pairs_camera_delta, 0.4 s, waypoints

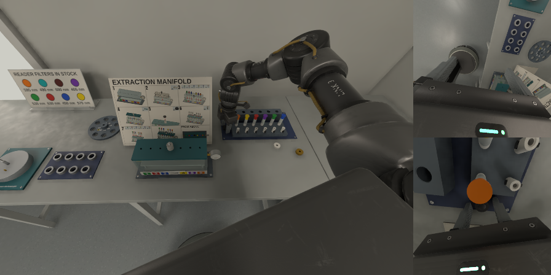R 96 -53 808, -1 62 79, 36 73 -57, 46. L -525 56 263, 1 62 79, 3 -79 62, 110. Base. Head -21 52. Camera 622, 0 -62 -79

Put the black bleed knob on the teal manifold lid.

R: position x=+0 y=+0 z=+0 rotation rx=+0.0 ry=-0.3 rz=-0.4 grip=-46 | L: position x=+0 y=+0 z=+0 | base forward=+0 left=+0 turn_left=+0.0 | head pan=+0.1 tilt=+0.0
